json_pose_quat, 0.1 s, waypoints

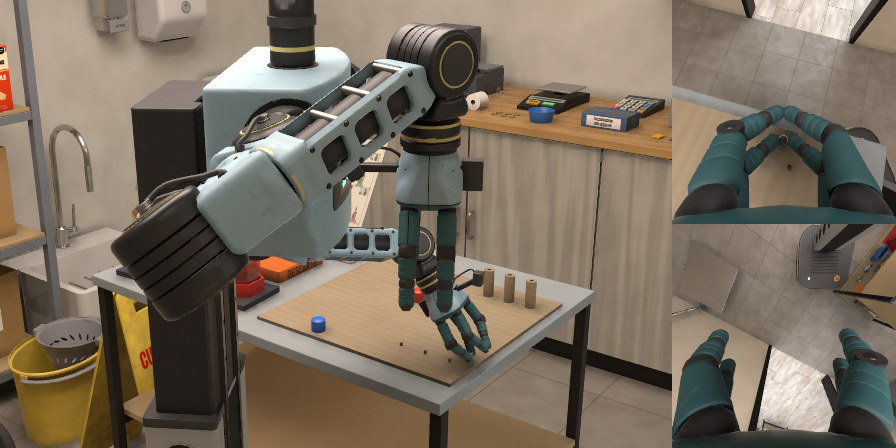R 242 -340 461, 0 0 -100, 0 100 0, 112, tips 19 -66 131, 19 66 131, -19 66 131, -19 -66 131. L 322 329 43, 55 -17 -82, -29 -96 0, 0, tips 18 6 131, 19 -7 131, -19 -12 131, -19 11 131. Base. Camera 257 -1265 839, -11 94 -33, 99 11 -1
{"right": {"position": [0.242, -0.340, 0.461], "rotation": [0.001, 0.000, -1.000, 0.000], "gripper": 0.112, "thumb": [0.019, -0.066, 0.131], "index": [0.019, 0.066, 0.131], "middle": [-0.019, 0.066, 0.131], "ring": [-0.019, -0.066, 0.131]}, "left": {"position": [0.322, 0.329, 0.043], "rotation": [0.046, 0.943, -0.140, 0.299], "gripper": 0.000, "thumb": [0.018, 0.006, 0.131], "index": [0.019, -0.007, 0.131], "middle": [-0.019, -0.012, 0.131], "ring": [-0.019, 0.011, 0.131]}, "base": [0.000, 0.000, 0.000]}

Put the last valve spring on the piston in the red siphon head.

{"right": {"position": [0.241, -0.340, 0.462]}, "left": {"position": [0.315, 0.346, 0.070], "rotation": [0.044, 0.944, -0.138, 0.296], "thumb": [0.018, 0.004, 0.130], "index": [0.019, -0.004, 0.129], "middle": [-0.019, -0.006, 0.129], "ring": [-0.019, 0.005, 0.129]}}
